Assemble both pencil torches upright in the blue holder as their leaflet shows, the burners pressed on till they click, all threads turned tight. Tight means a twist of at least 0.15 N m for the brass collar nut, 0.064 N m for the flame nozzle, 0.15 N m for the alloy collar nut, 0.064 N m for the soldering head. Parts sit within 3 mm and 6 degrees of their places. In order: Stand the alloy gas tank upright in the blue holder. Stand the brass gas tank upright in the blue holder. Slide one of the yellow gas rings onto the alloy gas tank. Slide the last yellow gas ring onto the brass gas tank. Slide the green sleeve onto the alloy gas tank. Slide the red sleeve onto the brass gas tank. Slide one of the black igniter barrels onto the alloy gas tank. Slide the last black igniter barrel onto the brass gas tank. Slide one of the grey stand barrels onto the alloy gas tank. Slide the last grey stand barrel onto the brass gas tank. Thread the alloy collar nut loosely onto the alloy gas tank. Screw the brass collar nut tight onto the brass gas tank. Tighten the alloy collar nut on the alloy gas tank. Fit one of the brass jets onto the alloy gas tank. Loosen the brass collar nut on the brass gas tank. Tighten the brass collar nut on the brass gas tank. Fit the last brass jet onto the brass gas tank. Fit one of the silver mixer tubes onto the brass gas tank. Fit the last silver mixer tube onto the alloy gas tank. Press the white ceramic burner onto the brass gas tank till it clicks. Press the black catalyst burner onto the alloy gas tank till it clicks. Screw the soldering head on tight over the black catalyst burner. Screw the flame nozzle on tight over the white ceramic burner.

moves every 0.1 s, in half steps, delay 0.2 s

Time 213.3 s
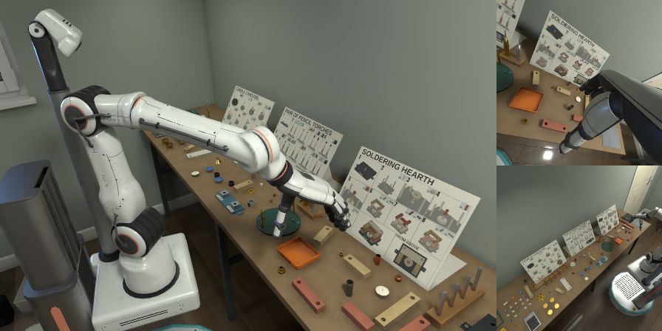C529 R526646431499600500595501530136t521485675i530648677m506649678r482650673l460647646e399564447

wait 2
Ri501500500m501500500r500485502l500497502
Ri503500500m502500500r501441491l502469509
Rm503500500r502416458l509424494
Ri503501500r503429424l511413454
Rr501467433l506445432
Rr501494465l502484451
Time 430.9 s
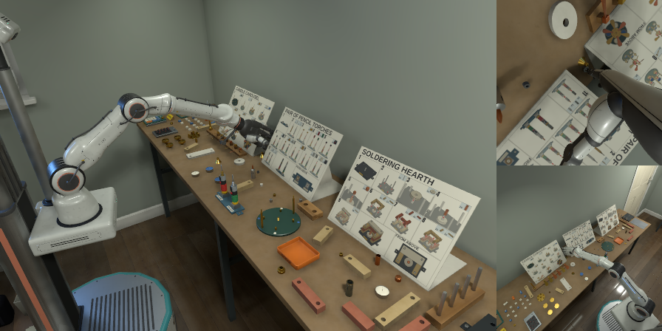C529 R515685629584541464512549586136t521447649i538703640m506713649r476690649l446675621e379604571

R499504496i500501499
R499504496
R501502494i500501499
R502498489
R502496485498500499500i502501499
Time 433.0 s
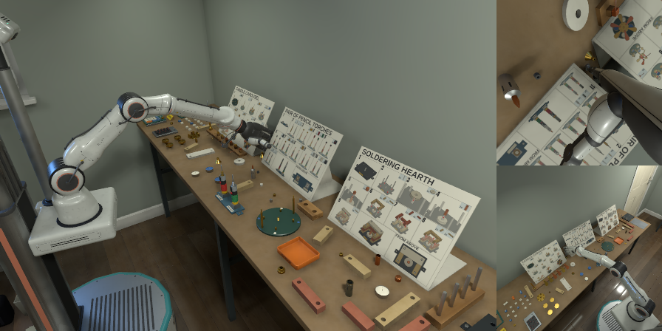C529 R518685623584539463513552585136t521447649i539707633m506713649r476690649l446675621e379602569

Ri500501498
R498496499498500499500i501501498
R492494494495500497500i501501498
R487492489493500496500i501501498
R485490487493500496500i501501499
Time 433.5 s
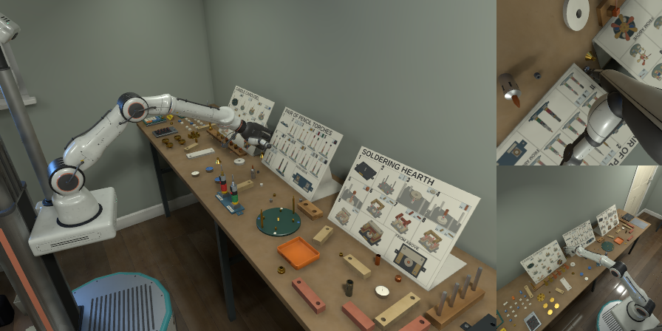C529 R517685623585538463513553584136t521447649i537703639m506713649r476690649l446675621e379603569

R483490490493502496500
R481492490493502498500i501501499
R481496490495500497500i501501499
Ri501501499
Ri502501499
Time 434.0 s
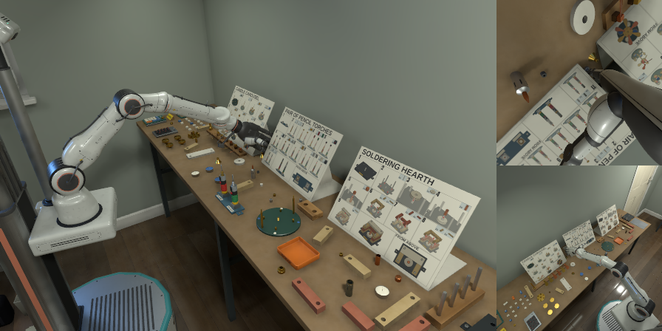C529 R514683620586533460515557581136t521447649i537702640m506713649r476690649l446675621e376599569

R500498498i502501499
hold
Ri502501499
hold
hold
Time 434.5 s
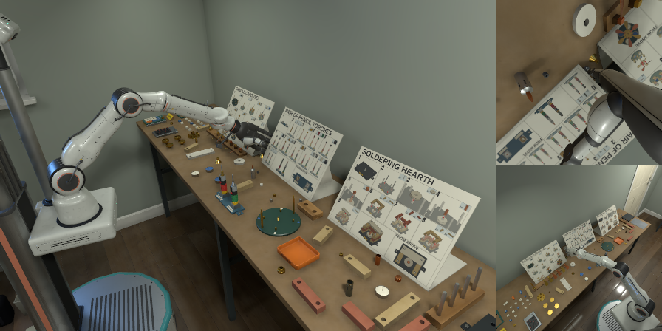C529 R512683620586532460516557580136t521447649i538703639m506713649r476690649l446675621e375597568

R489498498498500500500
R479498499
R475498500i501501499
R475498498
R476500496
R478500493i501501499
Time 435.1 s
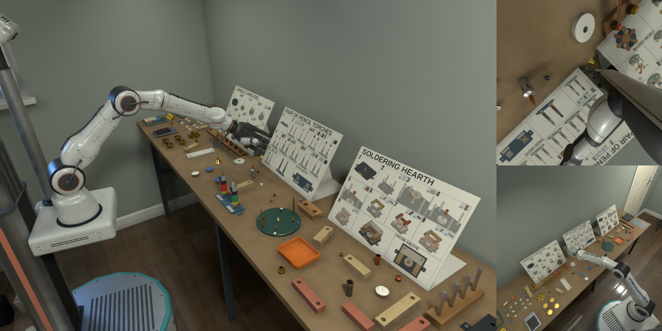C529 R509683620586532460516558580136t521447649i538703639m506713649r476690649l446675621e373595568

R477498491
R477498491i502501499
R477498491i503501499
R477500491i502501499
R477500491
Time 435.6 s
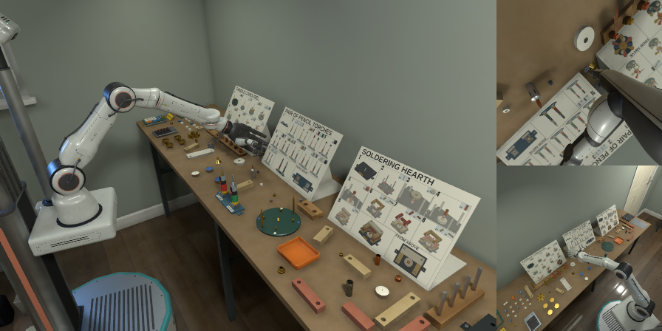C529 R503683619586532460516558580136t521447649i538704638m506713649r476690649l446675621e370591567

R479500491
R479500491
R481498490
R488498493
hold
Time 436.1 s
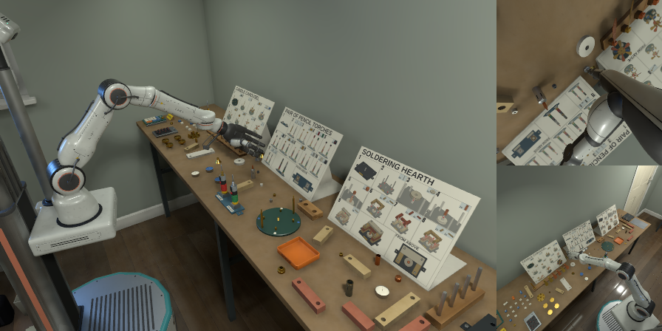C529 R497683617586532460516557580136t521447649i538704638m506713649r476690649l446675621e366588565

R498500499
hold
hold
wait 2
R493498487
R484498477i501501499
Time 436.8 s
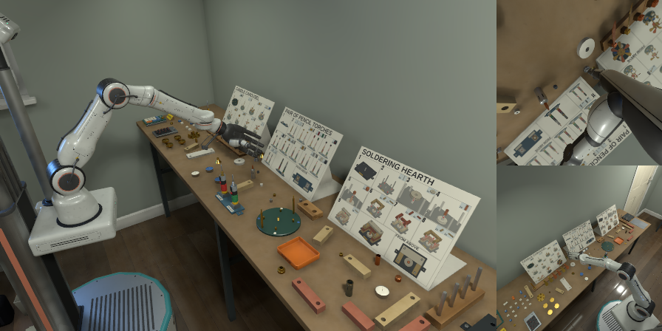C529 R496683616586532460516558580136t521447649i538703639m506713649r476690649l446675621e366587565

R483498471
R485498471i502501499
R489498470i502501499
R489498470i502501499
R490500469
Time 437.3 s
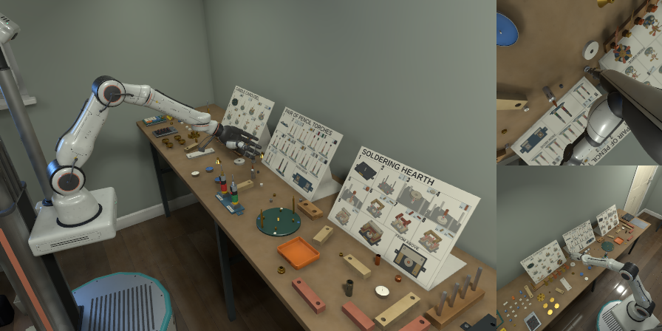C529 R493682610586532460515558580136t521447649i538705637m506713649r476690649l446675621e363583561

R490500469i501501499
R490500469
R490500469
R490500469i501501499
R491500471i502501499
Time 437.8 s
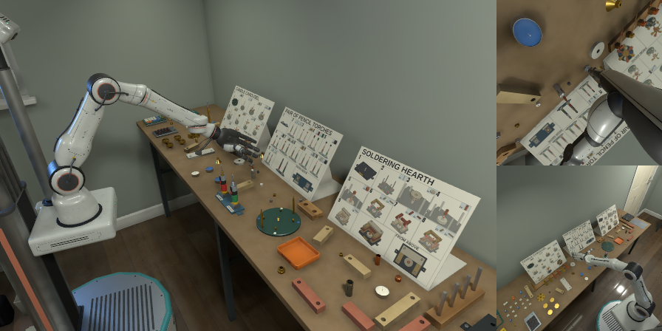C529 R490682603586532460515558580136t521447649i538706636m506713649r476690649l446675621e361580558

R491498471i502501499
R493498473i503501499
R496500483i502501499
hold
R498494499i502501499
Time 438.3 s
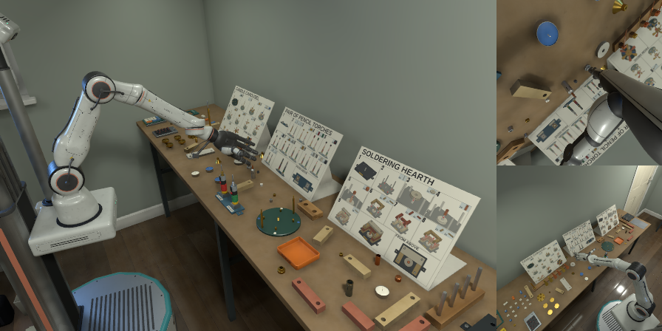C529 R489682596586532460515557580136t521447649i539707634m506713649r476690649l446675621e358578554

R498484499
R497468497i500501499
R495454497i499501499
R495444497
R495440497i499501498
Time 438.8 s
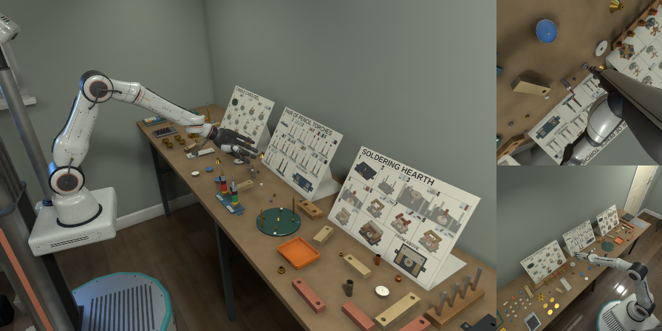C529 R488676596586532460516558580136t521447649i540708633m506713649r476690649l446675621e356576553

R497448495i499501499
R497462495i499499501
R497480497i499497504
Ri500498503
Ri500498502
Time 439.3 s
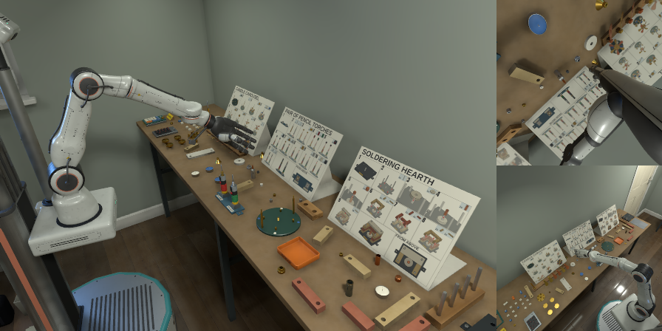C529 R487665596586532460515558580136t521447649i538707633m506713649r476690649l446675621e351573550

R500498498i500499500
Ri500501499
Ri500498502
hold
Ri500499500
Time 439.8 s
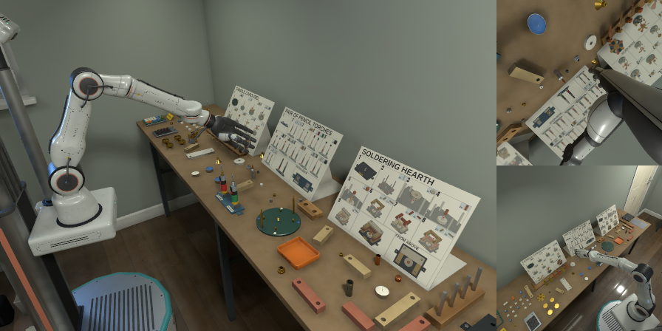C529 R487665596586532460516558580136t521447649i538707634m506713649r476690649l446675621e351573550

Ri500500501
Ri500499501
hold
Rt500503504i497492508m499489509r500498502
Rt504512513i491479521m498437529r501472514l502489511
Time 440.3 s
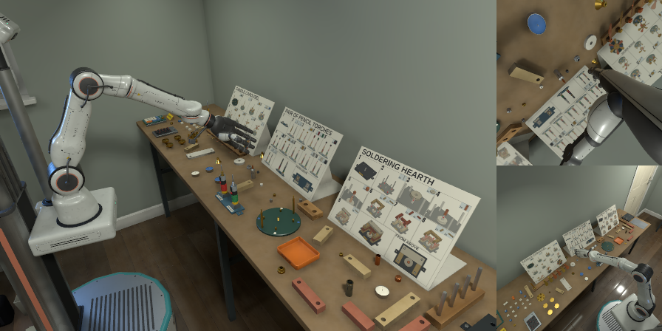C529 R487665596586532460516558580136t521447649i538703639m506713649r476690649l446675621e351573550

Rt500525521i486459532m500372505r505400507l511444528
Rt497529520i487457528m503371457r508377467l521394503
Rt501523513i493472516m504418435r508406435l521397455
Rt500514506i497483507l513440442
hold
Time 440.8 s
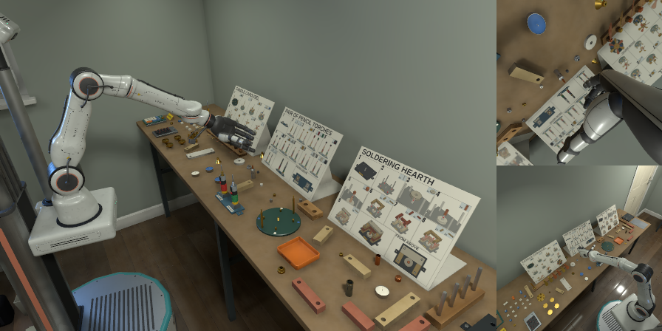C529 R487665596586532460516558580113t521477673i522656673m508567626r484564624l467569627e351573550

Rm500499491l501499491
Rt499504501i500498501r500500493l501501493
R498500500503504503500t500509502i500494501
R499504504505508505500t500511501i500489501
R500504508505508505500t500513501i500488501l500500499
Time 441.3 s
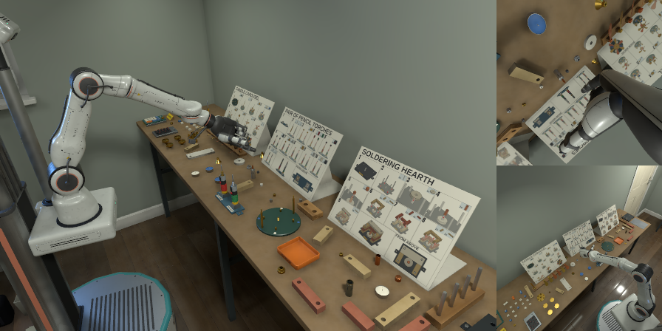C529 R487665596585533459516558580095t521487676i521644677m508562606r486557596l470556586e351573550

R499504506506508507500t500512500i500488500
R499504506508508506500t499511500i500489500
R499506506508508506500t500511500i500489500
R498508509508510508500t500511500i500489500
R500508510511512510500t500511500i500489500
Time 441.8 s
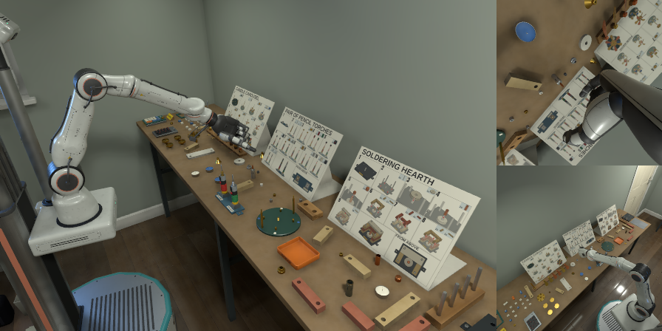C529 R487668598580540455519554582068t521505677i521626678m508562606r486557594l470556585e353574552

R501510512511512510500t500510500i500489494
R501510512511512510500t500509497i500488487
R499510513511512512500t500509491i502488479
R499510513511514512500t501510483i502490485
R501512512513514511500t501507485i502490492
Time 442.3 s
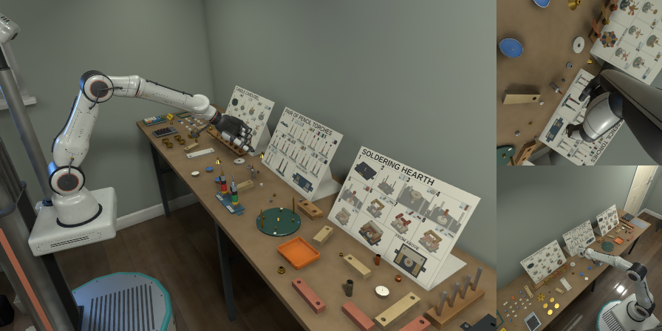C529 R487671601570551450524549584042t522521675i522606669m508562606r486557594l470556585e357577555

R501512514515514513500t500503491i500497498
R501512512515514513500t501505493i501496499
R501514514516516515500t501504495i500498500
R503516514516516515500
R503516514518516514500t501502499i500499500
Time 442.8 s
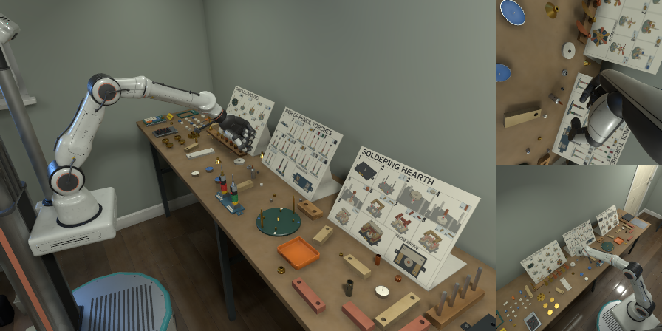C529 R487677606554567449531541586025t523533656i524595656m508562606r486557594l470556585e363582558

R501514514520516514500t500503500
R501514514520514514500i500498499r500500499
R503516514520514514500t500504499i500496499m500500497r500501496l500500498
R503518512520514514500t500501500i500499500m501500500r500500499l501500500
R501516512520514514500t500503499i500498499m500500499r500500499l501500499
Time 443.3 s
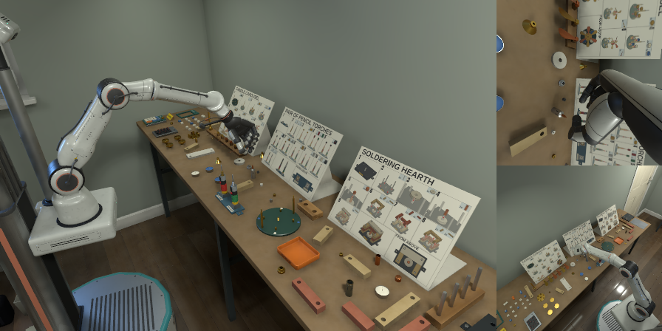C529 R487683611536581455539531587020t524537654i524594656m508562605r486557593l470556584e369587560

R501516512520514514500t500501500i500502500m500500502r500500502l501500501
R503516512520512514500l500500501
R500518510520512514500t500500501
R500516510519512512500
R500516510519510512500
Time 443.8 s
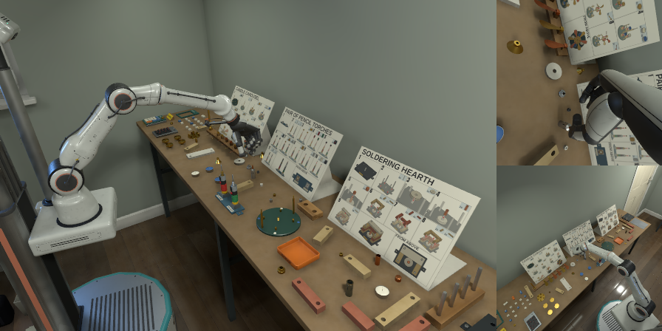C529 R486688615519592467547521586018t524539654i524595656m509562605r486557594l470556585e374592560

R502516510519510512500
R502516508519508510500
R500516508519508510500
R500514508519508510500
R500514508518508508500
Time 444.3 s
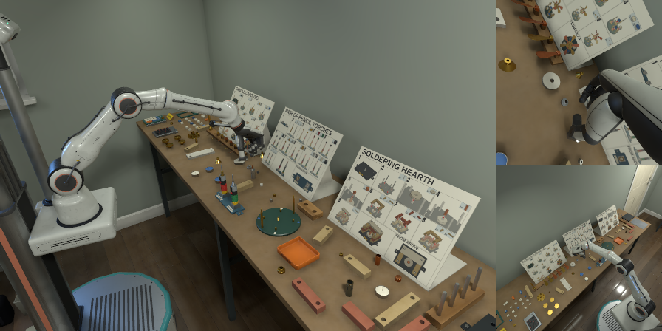C529 R486693619508598480553513584018t524539655i524595656m509562606r486557594l470556585e378595559

R499514506516508506500
R499512506514506507500
R499512506514506507500
R499510504514504507500
R499510504512504505500
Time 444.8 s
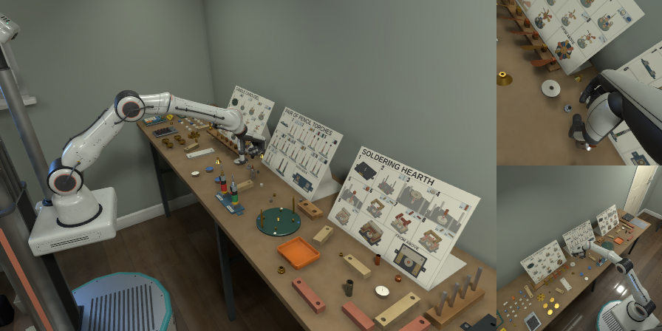C529 R486698622499600495558505581018t524539655i524595656m509562606r486557594l470556585e381597557

R500510502509504504500
R500510500
R500512500504502501500
R498512500
R498512499
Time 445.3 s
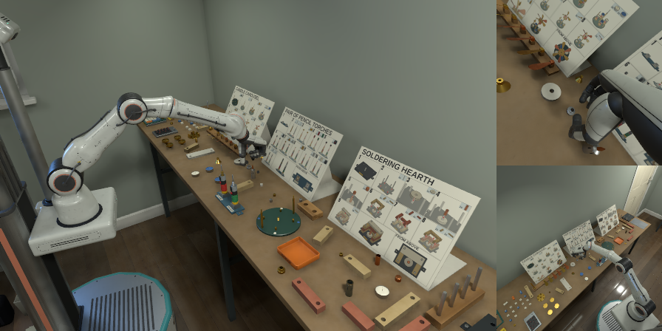C529 R486701624495600503560500580018t524539655i524595656m509562606r486557594l470556585e383600556

R498510499
hold
hold
hold
hold
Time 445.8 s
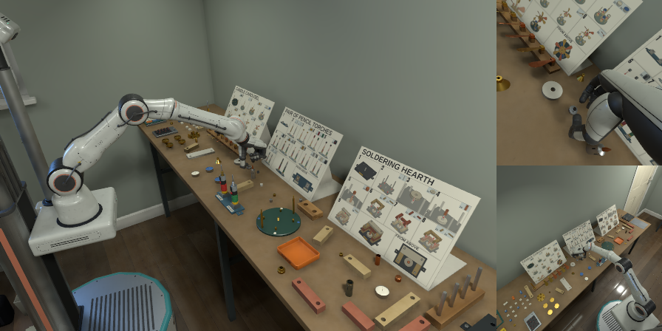C529 R486704624495600504561500580018t524539655i524595656m509562606r486557594l470556585e384601556

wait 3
R497510503502500501500
R496522507
R497528505
R498520500
R497512497
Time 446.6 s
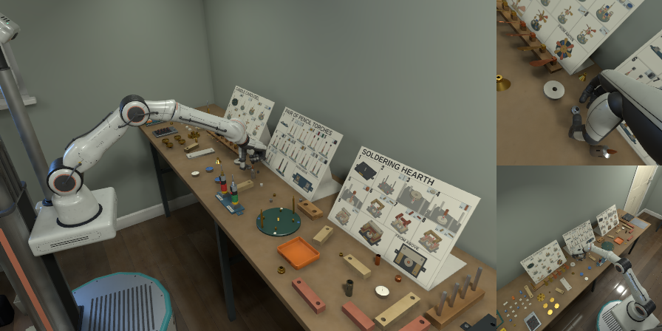C529 R485708626494600505561500580018t524539655i524595656m509562606r486557594l470556585e385603557

hold
hold
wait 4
R500500500
hold
R498502499
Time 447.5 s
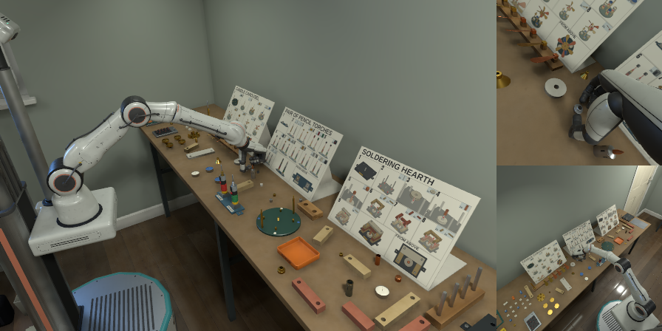C529 R485710625494600505561500580018t524539655i524595656m509562606r486557594l470556585e385603557

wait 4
Ri500499501
hold
Rt501499501
Ri499500500
Rt501500500
R498500499
R500496498
R500490498
R500490498
hold
Rt499500500
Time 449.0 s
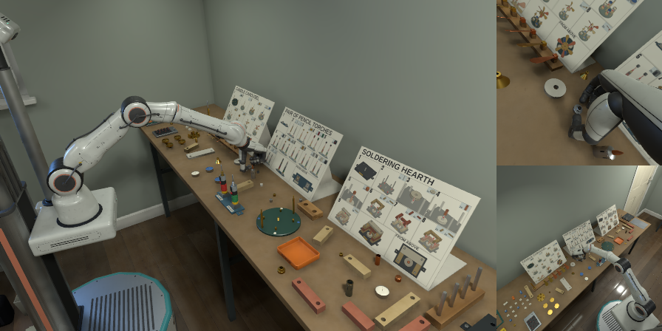C529 R486709626494600505561500580018t525539655i524594656m509562606r486557594l470556585e385603557

hold
Rt500503500i501497500
Rt500505500i500495500
hold
Rt500503500i500495500
Ri501495500
Rt500502500i501495500
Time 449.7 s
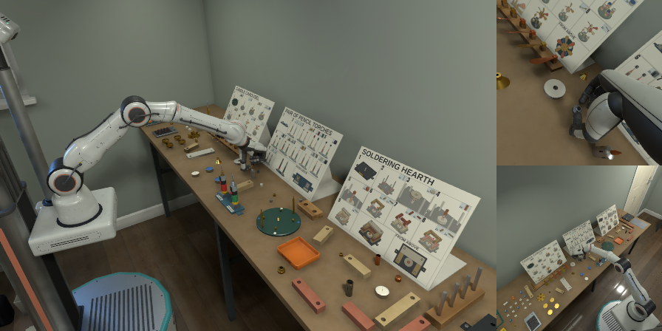C529 R486709626494600505561500580011t524543655i525590657m509561605r486557594l470556585e385603557

Rt500502500i501495500
Rt500503500i500495500
Rt500499499i500499499
Rt500502499i500497498m500500498r500500498l501500499
R498496499t501503498m500500496r500500496l501500496
R498480499i501496499m500500495r500500496
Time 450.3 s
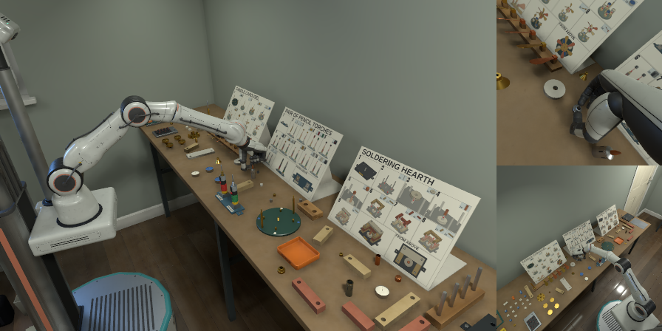C529 R486708626494600505561500580007t524545654i525584656m509561605r486557594l470556585e385603557

R497460497t501504499m500500496r500500496l501500496
R499440494t500504499i501495498m500500496r500501496l500501497
R497432486500498500500t500505499m500500496r500501496l500501497
R493436471500494500500t500506498i500494497m500500496r500501496l500501497
R490446451498490500500t501507497i501493497m500500496r500501496l501501497
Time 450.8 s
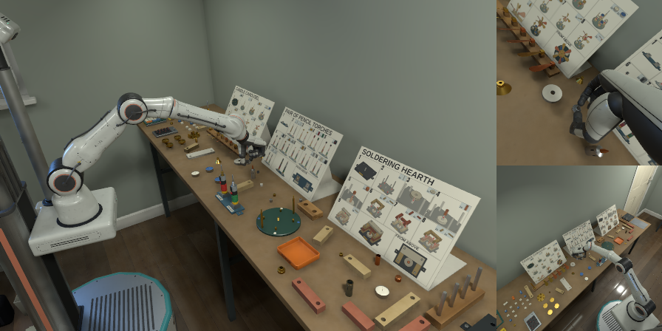C529 R485697624495600505560499580006t524545655i526583657m509562598r486558587l470557579e382598556

R486454427498484500500t501508497m500500496l501501497
R483456407500480502500t501509497i502492497m500501496r500501497l500501497
R481458398500478502500
R482456393499478502500m500501497r499501497l500501498
R480456394499478504500
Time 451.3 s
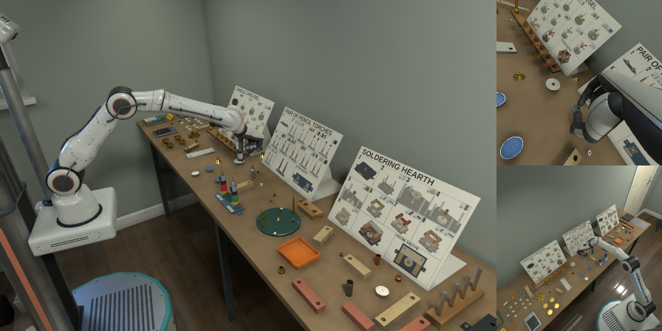C529 R482686607495600504550499587006t524546655i526584657m509562592r486559582l469558574e378591548

R480456394499478504500i501491495m500501498r499502498
R480456394499478502500
R480456394499478502500
R480456394499478504500
R483458395497478505500
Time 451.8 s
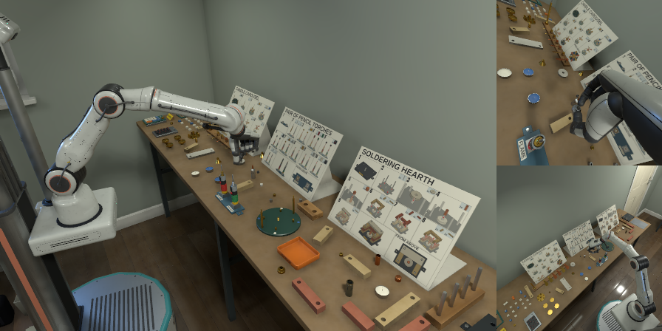C529 R476672576495600503529498596006t524546655i526584657m509564589r485560580l469559573e374585533

R482456393497476505500
R481458398497478505500
R482464412499482504500
R486476433499486504500
R491496455497490503500
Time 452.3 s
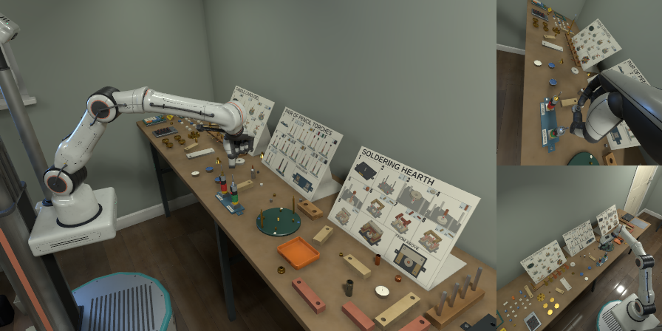C529 R472661549494600502510498600007t524546655i525584657m509564589r485560580l469559573e375585524

R495514472497492503500
R497528486
R497532495
R498520499
R498504500
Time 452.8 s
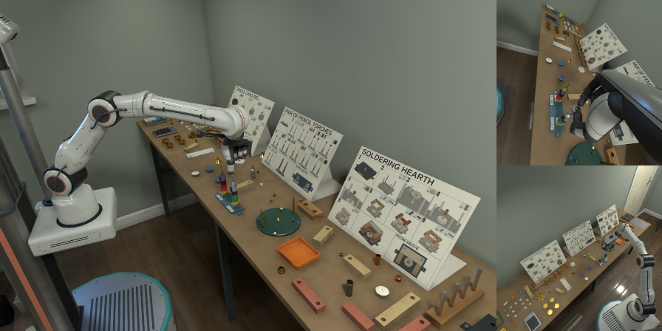C529 R470665541493600501504500600007t524546655i525584657m509564589r485560580l469559573e377588521

hold
hold
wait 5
R497498503
hold
hold
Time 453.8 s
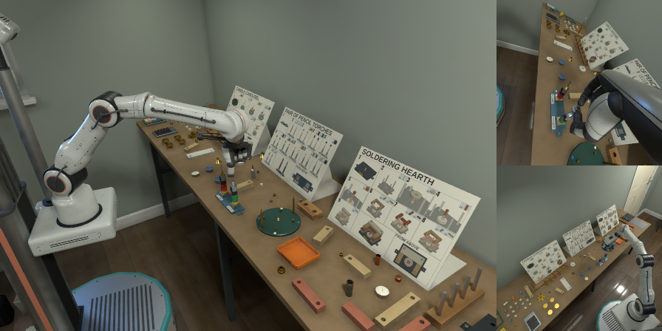C529 R470666542493600501504500600007t524546655i525584657m509564589r485560580l469559573e377588521

hold
R505504503502500501500
R510510508504500501500
R506520507
R500524502
